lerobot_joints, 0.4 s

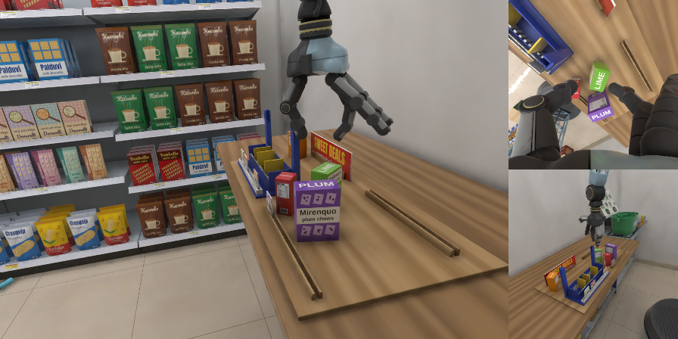R joints -13 66 -13 101 46 15 22, 702 25 981, 6 -1 -100, 52 -86 4, 55, tips 0 -40 176, 30 123 158, 0 38 178, -30 125 156. Torso joints 877. Camera 303 -426 1126, 44 83 -36, 87 -49 -7
{"j1.pos": -12.9, "j2.pos": 65.5, "j3.pos": -13.0, "j4.pos": 101.0, "j5.pos": 46.1, "j6.pos": 15.2, "j7.pos": 21.9, "grip.pos": 36, "thumb_x.pos": 0.0, "thumb_y.pos": -40.2, "thumb_z.pos": 176.2, "index_x.pos": 30.3, "index_y.pos": 123.3, "index_z.pos": 158.3, "middle_x.pos": 0.0, "middle_y.pos": 38.4, "middle_z.pos": 178.1, "ring_x.pos": -30.3, "ring_y.pos": 125.1, "ring_z.pos": 156.4, "t1.pos": 876.6}

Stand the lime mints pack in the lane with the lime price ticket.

{"j1.pos": -9.8, "j2.pos": 70.0, "j3.pos": -11.8, "j4.pos": 98.5, "j5.pos": 51.1, "j6.pos": 12.9, "j7.pos": 26.9, "grip.pos": 36, "thumb_x.pos": 0.0, "thumb_y.pos": -40.2, "thumb_z.pos": 176.1, "index_x.pos": 30.3, "index_y.pos": 124.5, "index_z.pos": 157.0, "middle_x.pos": 0.0, "middle_y.pos": 38.2, "middle_z.pos": 178.1, "ring_x.pos": -30.3, "ring_y.pos": 124.5, "ring_z.pos": 156.7, "t1.pos": 876.8}
